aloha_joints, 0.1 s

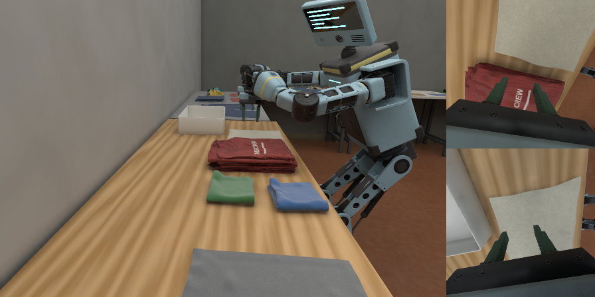R joints 108 33 -71 85 -99 103 -40, 574 -196 151, 0 1 -100, -100 0 0, 53. L joints 100 18 -58 81 68 -113 -36, 573 116 153, 0 0 -100, -100 -1 0, 53. Torso joints 402. Base. Camera 675 1492 441, 2 -95 -30, -100 -2 2
[1.747, 0.315, -1.007, 1.409, 1.184, -1.965, -0.629, 0.48, 1.881, 0.569, -1.240, 1.479, -1.725, 1.795, -0.702, 0.48, 0.402, 0.000, 0.000, 0.000]

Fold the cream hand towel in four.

[1.747, 0.315, -1.007, 1.407, 1.184, -1.964, -0.631, 0.48, 1.881, 0.566, -1.240, 1.476, -1.726, 1.795, -0.703, 0.48, 0.402, -0.002, -0.010, 0.002]
